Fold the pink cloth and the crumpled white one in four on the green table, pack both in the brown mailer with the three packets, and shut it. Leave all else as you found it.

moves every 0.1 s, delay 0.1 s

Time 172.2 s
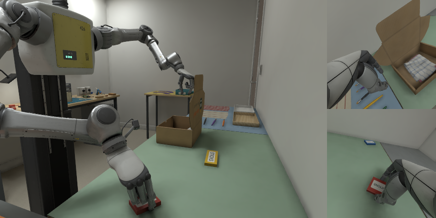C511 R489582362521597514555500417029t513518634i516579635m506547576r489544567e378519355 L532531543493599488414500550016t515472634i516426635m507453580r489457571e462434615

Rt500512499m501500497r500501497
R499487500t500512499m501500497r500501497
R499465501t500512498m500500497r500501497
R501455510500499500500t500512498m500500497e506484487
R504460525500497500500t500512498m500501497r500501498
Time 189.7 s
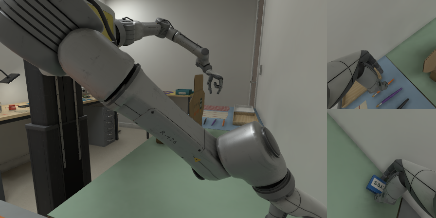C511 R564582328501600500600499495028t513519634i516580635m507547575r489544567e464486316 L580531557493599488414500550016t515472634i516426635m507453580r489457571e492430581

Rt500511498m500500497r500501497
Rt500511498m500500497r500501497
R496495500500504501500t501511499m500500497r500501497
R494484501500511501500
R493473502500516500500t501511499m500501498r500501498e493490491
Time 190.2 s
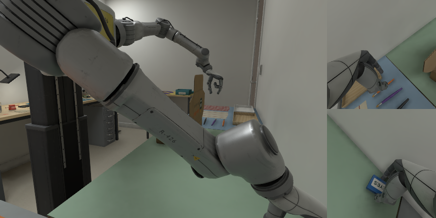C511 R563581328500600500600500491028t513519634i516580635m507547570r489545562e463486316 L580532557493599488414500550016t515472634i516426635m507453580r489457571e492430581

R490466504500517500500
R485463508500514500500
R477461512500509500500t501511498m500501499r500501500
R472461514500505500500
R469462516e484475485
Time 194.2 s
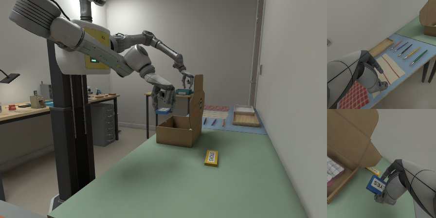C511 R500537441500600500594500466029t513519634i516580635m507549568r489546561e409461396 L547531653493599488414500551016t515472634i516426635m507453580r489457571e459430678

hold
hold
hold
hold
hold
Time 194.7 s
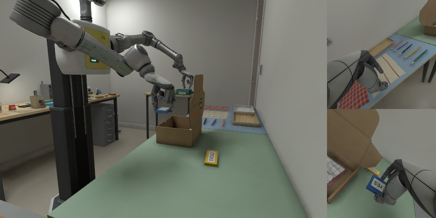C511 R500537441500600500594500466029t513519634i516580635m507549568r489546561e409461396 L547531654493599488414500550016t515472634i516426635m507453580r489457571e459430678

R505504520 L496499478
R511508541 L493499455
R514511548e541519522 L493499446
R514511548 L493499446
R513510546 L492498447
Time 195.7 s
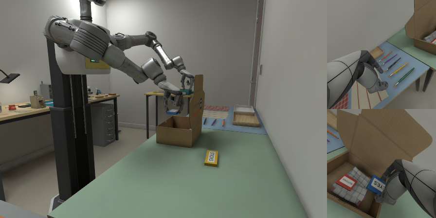C511 R512546480500600500594500466029t513519634i516580635m507549568r489546561e438476417 L542531610493599489414499551016t515472634i516426635m507453580r489457571e466432675

R505533511e507523517 L493499446
R502534502e501521511 L492498446
R501533499t503511499 L492498447
R501533499 L492499447
R501533498 L493499447
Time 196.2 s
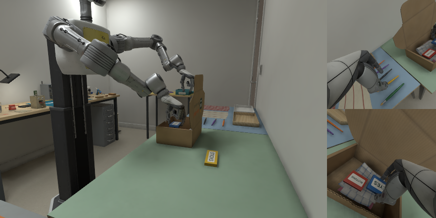C511 R515564487500600500594500466029t513519634i516580635m507549568r489546561e442488426 L538531580493599488414500550016t515472634i516426635m507453580r489457571e479440667

R501532498e498518510 L493499447
R500521498 L492498447
R499507499t500512498i501487498 L492498448
Rt500512498 L494499465
Rt500512498
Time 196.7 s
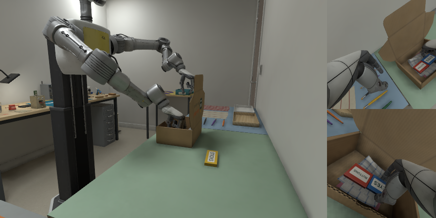C511 R516578487500600500594500466029t513519634i516580635m507549568r489546561e441496429 L535531549493599488414500551016t515472634i516426635m507453580r489457571e494448651

R498499500500501500500t501512498 L498498499
Rt501512498
R499499500t501512498
Rt501512498
Rt500508499i501492499m500499502r500499501
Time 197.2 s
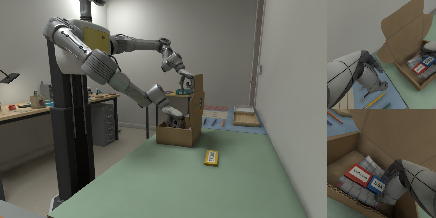C511 R516578487500600500594500465029t513519634i516580635m507549568r489546561e440496429 L535531548493599488414500550016t515472634i516426635m507453580r489457571e496449648

Rt499499500i500503500m500499506r500498505
Rt498491500i500512500m500499511r500497510
Rt498489500i500514500
Rt498490500m499500506r500499506
Rt499496500
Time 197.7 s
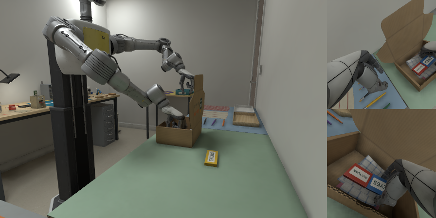C511 R516578487500600500594500465043t512510634i516592635m507547579r489543570e441496429 L535531548493599488414500550016t515472634i516426635m507453580r489457571e496449648

Ri500501500m500500501
R499499500
hold
R499498500
R497480500
R494458501e503477488
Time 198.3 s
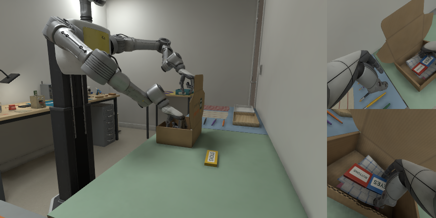C511 R516578487500600500594500465046t512508634i516594635m507547580r489543571e441496429 L535531548493599488414500550016t515472634i516426635m507453580r489457571e496449648

R491447500501500500500e503469484
R490445497e500469483
R488452484504499499500e487471473
R485461467508499497500e469473461
R483473454511499497500e454478456
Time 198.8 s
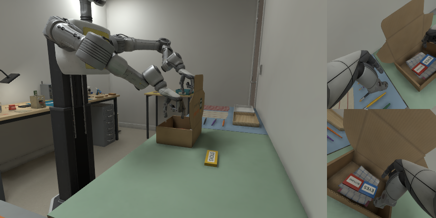C511 R512552485502600503594499466046t512508634i516594635m507547580r489543571e439482419 L535531548493599488414500550016t515472634i516426635m507453580r489457571e496449648

R484482447512498497500e446482458
R490492444513498496500e446486465
R498500443513499496500e452490474
R506506444513499496500e463494483
R511511445513499495500e475498490
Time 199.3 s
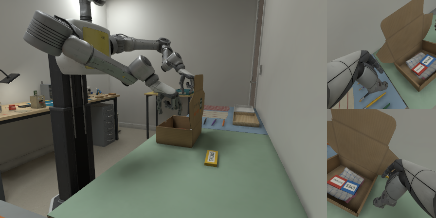C511 R507544458508597525595501468046t512508634i516594635m507547580r489543571e412472399 L534531548493599488414500550016t515472634i516426635m507453580r489457571e496449648

R514514447512499495500
R515516448512499496500
R524518457509499496500
R534522468506500497500
R541526481
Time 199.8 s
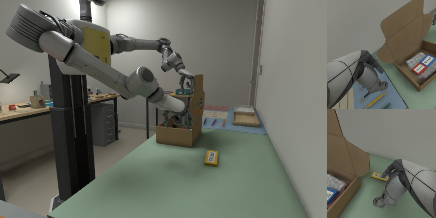C511 R515551432513589545596501471046t512508634i516594635m507547580r489543571e407470396 L535531548493599488414500550016t515472634i516426635m507453580r489457571e496449648

R546527490
R547528493499501500500e575499549
R546526492
R533513496498500499500
R514501501
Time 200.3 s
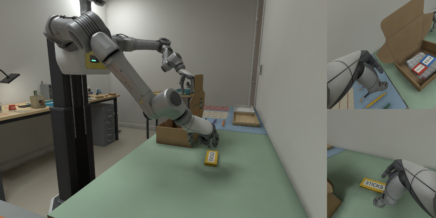C511 R540568422514586550596501471046t512508634i516594635m507547580r489543571e441470418 L535531548493599488414500550016t515472634i516426635m507453580r489457571e496449648

R500499501
hold
hold
hold
R499500502
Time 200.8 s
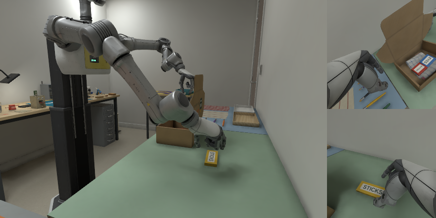C511 R544568422515586548596500471046t512508634i516594635m507547580r489543571e445472422 L534531548493599488414500550016t515472634i516426635m507453580r489457571e496449649

R498499503
hold
hold
R497499501
hold
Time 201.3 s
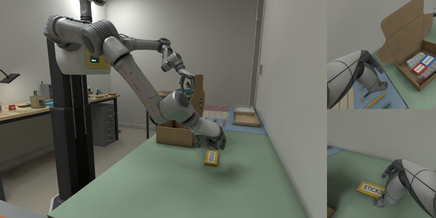C511 R544569423515586548596500471046t512508634i516594635m507547580r489543571e445472422 L535531548493599488414500550016t515472634i516426635m507453580r489457571e496449649

R498502502
R502511506
R505520509500501500500e507530519
R505523510e505536521
R504522508e502536523
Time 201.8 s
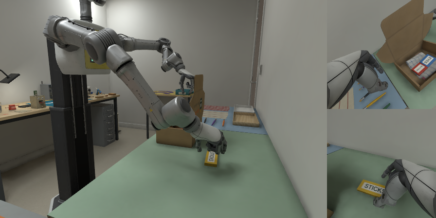C511 R546575425515586548596500470046t512508634i516594635m507547580r489543571e446478425 L535531548493599488414500550016t515472634i516426635m507453580r489457571e496449649

R502517507e502532521
R499512505e501525517
R498505503e500515511
Re500508506
hold
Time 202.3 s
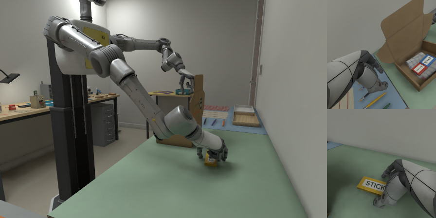C511 R548582427515586548595500470047t512507634i516594635m507547580r489543571e447490433 L535531548493599488414500550016t515472634i516426635m507453580r489457571e496449649

Rt500501500
Ri500498500
Rt500504500i500495500
Ri500495500
Rt501504500i500495500
Ri500495500
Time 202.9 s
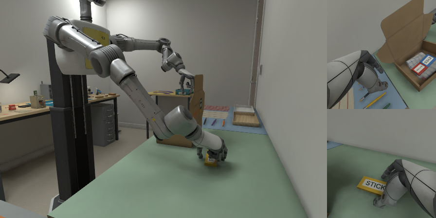C511 R548582427514586548595501470045t512508634i516590635m507547580r489543571e447490433 L535531548493599488414500550016t515472634i516426635m507453580r489457571e496449648

Rt501504500i500495500
Ri500495500
Ri500495500
Ri500495500
Ri500495500
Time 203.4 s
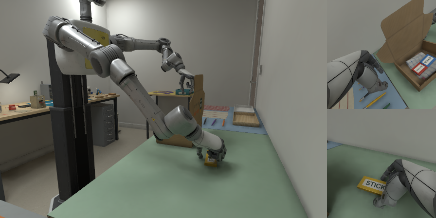C511 R548582427514587548595501470041t512508634i516582635m507547580r489543571e447490433 L535531548493599488414500550016t515472634i516426635m507453580r489457571e496449648

Rt500500501i500495500
Ri500495500
Ri500495500
Rt500499500i500495500
Rt500498500i500495500
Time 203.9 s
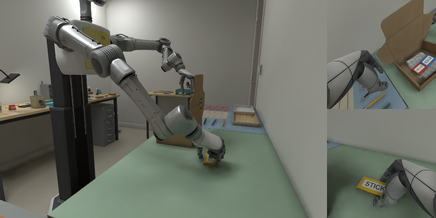C511 R548582427515587548595501470038t512508634i516575635m507547580r489543571e447490433 L535531548493599488414500550016t515472634i516426635m507453580r489457571e496449648

Ri500495500
Ri500495500
Ri500494500
Ri501494500
Ri501494500
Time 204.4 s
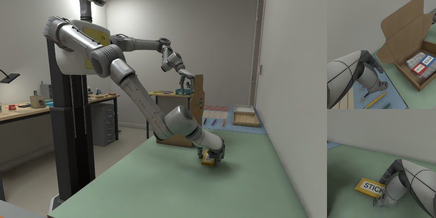C511 R548582427515587548595500470034t511507634i516568636m507547580r489543571e447490433 L535531548493599488414500550016t515472634i516426635m507453580r489457571e496449648

Rt500503500i500497499
Rt501508500i501494498m500500498r500501498
Rt501513499i502490496m500500496r500500497
Rt501512499r500500497
Rt501514499i501488496m500500497r500500497
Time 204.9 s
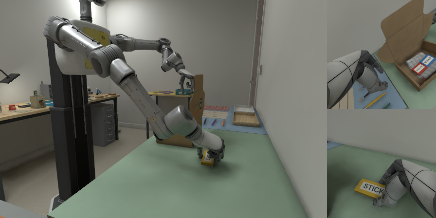C511 R548582427515587548595500470032t512508634i517565635m507547578r489544570e447490433 L535531548493599488414500550016t515472634i516426635m507453580r489457571e496449648

Rt501514500i501489497m500500497r500500497
Rt501514500m500500497r500500497
Rt501514500m500500497r500500497
Rt501514500m500500497r500501497
R495498499
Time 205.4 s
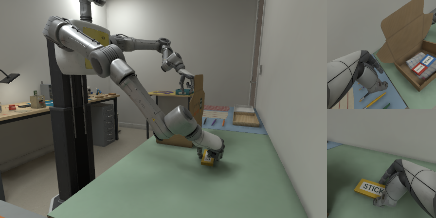C511 R548582427515587548595501470032t512508634i517564636m507548573r489544565e447490433 L535531548493599488414500550016t515472634i516426635m507453580r489457571e496449648

R488481493499501498500t501514499m500500497r500501497
R480463489e473463450
R471455493500501497500t501512500m500500497r500501498e457470445
R461460499500501497500t501513499i502488496m500501498r500501499
R457463503500500497500t501513499m500501498r500502499
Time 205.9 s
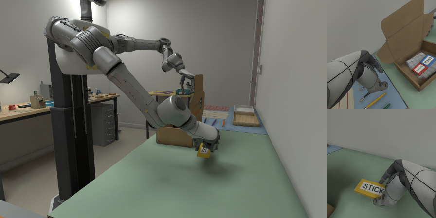C511 R541571424518587546595498468031t512509634i517564636m507548570r489545561e434479414 L535531548493599488414500551016t515472634i516426635m507453580r489457571e496449649

R456466506500500498500t502514499
R457469508500500498500t501513499
R459470512500499498500
R464474524500499497500
R471479537500500497500
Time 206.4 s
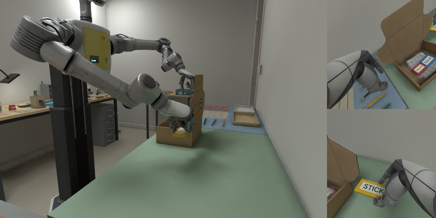C511 R519552426522587544594493467032t512509634i517564636m507549568r489547560e403477396 L535531548493599488414500550016t515472634i516426635m507453580r489457571e496449649

R479485546501500498500e485513500
R486489550501500498500e497516504
R489492552500500498500e503520507
R491492552500500498500e509522510
R496495552500500498500e515523513
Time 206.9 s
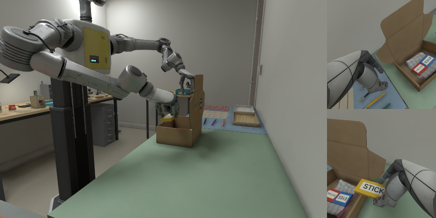C511 R509545450527586543593488466032t512509634i517564636m507549568r489547560e394486396 L535531548493599488414500550016t515472634i516426635m507453580r489457571e496449648

R503498552e524525517
R511502550500500499500e531525521
R517506548t502511500i501490497e535524525
R519508547t502508500i501494498m500500501e536523528
R519511543m500499502r500499502e533522530
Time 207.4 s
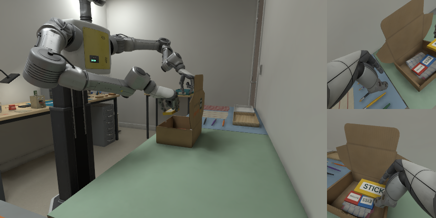C511 R512545478529586543593486466032t512509634i517564636m507549568r489547560e407499406 L535531548493599488414500550016t515472634i516426635m507453580r489457571e496449648

R518519532t502509500i501493498
R517527520t502510500i501491497
R513533507t502511500i501490497m500500499r500500499
R510532498t502512500i501488496e502516514
R504519496t503514500i502488496m500501499
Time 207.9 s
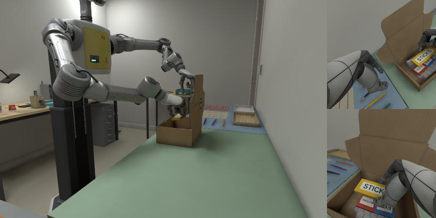C511 R522557493528586543593486466032t512509634i517565636m507548569r489546562e418511421 L535531548493599488414500550016t515472634i516426635m507453580r489457571e496449648

hold
Rt502512500i501489497
R499499499t502507500i500493498
R500502499t502506500i500494498m500499501r500500501
R501511499t502506500m500499502r500499502
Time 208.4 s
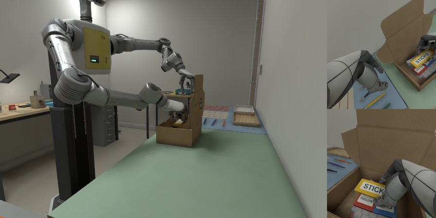C511 R524562492529586543593486466032t512509634i517565636m507549568r489546561e418513422 L535531548493599488414500550016t515472634i516426635m507453580r489457571e496449648

R502520498t502507500i501493498m499499503r500499503
R503523498t502507500
R503520498
R501512499
R499503500
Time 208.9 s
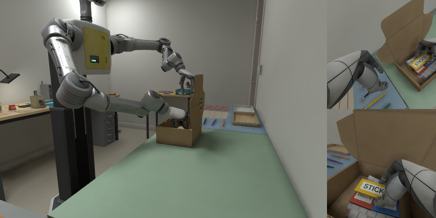C511 R526571491529586543593486466032t512509634i517565636m507547571r489545564e417518427 L535531548493599488414500550016t515472634i516426635m507453580r489457571e496449648

hold
hold
hold
hold
R499499498
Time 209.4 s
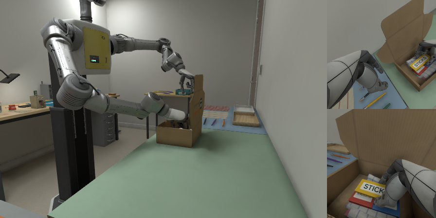C511 R526573491529586543593486466032t512509634i517565636m507547571r489545564e417519427 L535531548493599488414500550016t515472634i516426635m507453580r489457571e496449648

R499498497
hold
hold
hold
Rt501504500i500496499
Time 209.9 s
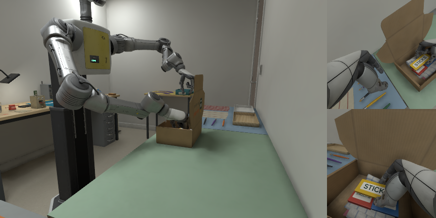C511 R526573491529586543593486466032t512509634i517565636m507547571r489545564e416519427 L535531548493599488414500550016t515472634i516426635m507453580r489457571e496449648

Rt500501500i500499500
Rt500499500i500501500
hold
Rt500499500i500501500
Rt500499500
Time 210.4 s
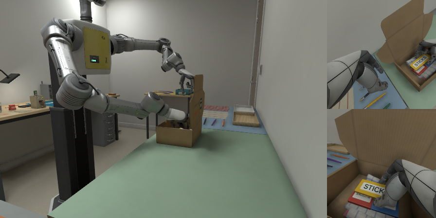C511 R526573491529586543593486466034t512507634i517567636m507548571r489545564e416519427 L535531548493599488414500550016t515472634i516426635m507453580r489457571e496449648

Rt499495500i499504500
R499499500t499494500i499511500m500499503r500499503
Ri499515499m500498504r500499505
Rt500498500i500515499m500499505r500499506
Ri500511500m500499504
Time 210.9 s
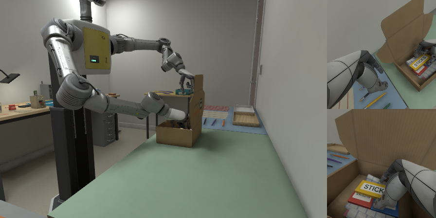C511 R526573491529586543593486466042t511502634i516574636m507547573r489544565e416519427 L535531548493599488414500550016t515472634i516426635m507453580r489457571e496449648

Rt500501500m500501504r500500503
Ri500502500m500501503
hold
hold
Rm500500501
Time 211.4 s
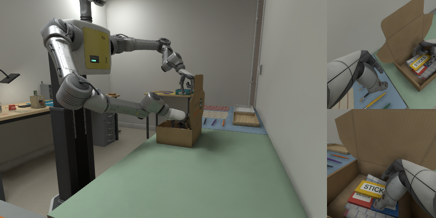C511 R526573491529586543593486466049t511502634i516587635m507547580r489544571e416519427 L535531548493599488414500550016t515472634i516426635m507453580r489457571e496449648

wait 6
R498491500e505492496
R495475501
R492463502t500501500
R490460503t500502500
R489459504t500503500e507477485
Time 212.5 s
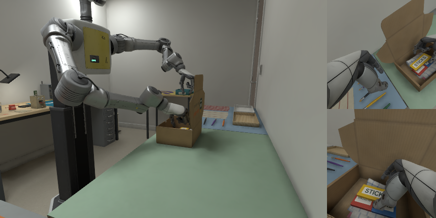C511 R524564491529586543593485466049t511502634i516587635m507547580r489544571e417514423 L535531548493599488414500550016t515472634i516426635m507453580r489457571e496449648

R488460504
R490468503t500503500
R495484502t500503500
Rt500503500
R499499500t500503500
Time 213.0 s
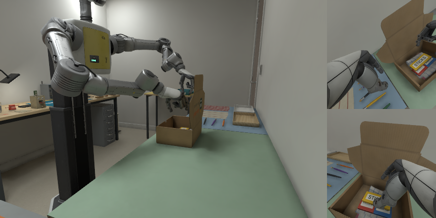C511 R520547493529586543593485466045t511506634i516587635m507547580r489544571e419505417 L535531548493599488414500550016t515472634i516426635m507453580r489457571e496449648

Rt500503500
Rt500503500
Rt500503500 Lt499504501i500494502m500500505r500500501
Rt500503500 Lt497515502i500482502m499498521r500502514
Rt500503500 Lt495528501i503471501m498477545r498488542
Rt500503500 Lt495532498i506472498m499443548r497458557
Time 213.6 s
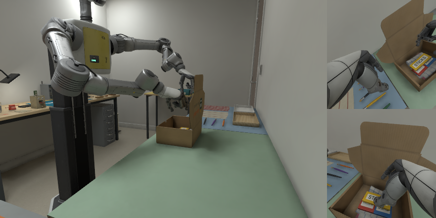C511 R520547493529586543593486466040t512511634i516587635m507547580r489544571e419505417 L535531548493599488414500550031t513481636i516414638m506453594r489459580e496449648

Lt496523497i505480497m500444532r498432543
Lt498512497i506490498m502462510r500441518
Lm501481501r502473501
Lm501490500r502489498
hold
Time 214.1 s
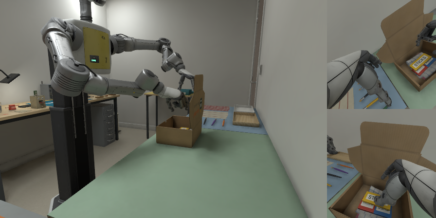C511 R520547493529586543593486466038t513513634i516587635m507547580r489544571e419505417 L535531548493599488414500550103t509510633i525389635m506391636r488391632e496449648

Rt500498501i501504501m500500504r500499501
Rt498491501i503512501m499502521r499498514
Rt497482500i505518500m499523544r498509540
Rt497480498i506517499m500558548r497549557
Rt498485498i506511499m501561532r498567544
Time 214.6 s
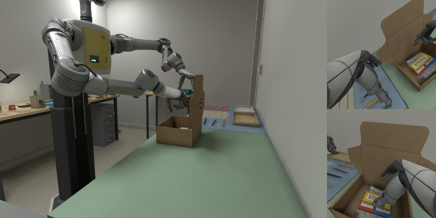C511 R520547493529586543593486466063t510501635i520602636m505557615r489545600e419505417 L535531548493599488414500550103t509510633i525389635m507387636r489387631e496449648

Ri504507499r500551520
Rm501517500r503525501
Rr502512498
R497498496t501504501i500496501m500498500r501503498 L499499500499499500500t501496501i500501500m500502500r500502500
R490491480501500501500t501507501i500493501m500493500r500496499 L500497503494497503500t501493501i500504500m500505500r500506500
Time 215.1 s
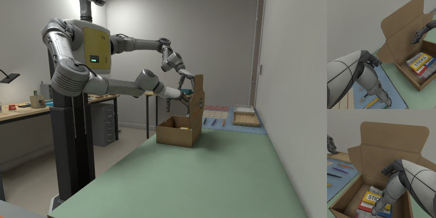C511 R520547493529586543593486466104t509490633i525612635m507612635r489610632e419505417 L535531548493599488414500550103t509510633i525389635m507387636r489387631e496449648

R481484462503500503500t502510500i500490500m500490500r500490500e477474470 L500495505488495506500t502490501i500506500m500509500r500509500
R477480454504500503500t502510500i500490500m500490500r500490500e470466465 L500494506486495506500t502490500i500506499m500510500r500511500
R476479453504500503500t502510500i500490500m500490500r500489500e468464468 L500494506486494506500t502490500m500511500r500511500
R477480453503500503500t502510500i500490500m500489500r500489500e467462471 L502494506486494507500t502491500i500505499m500511500r500511500
R478481453503499503500t502511500i500490500m500489500r500489500e467460475 L506494504486494507500t502490500i500507500m500511500r500510500
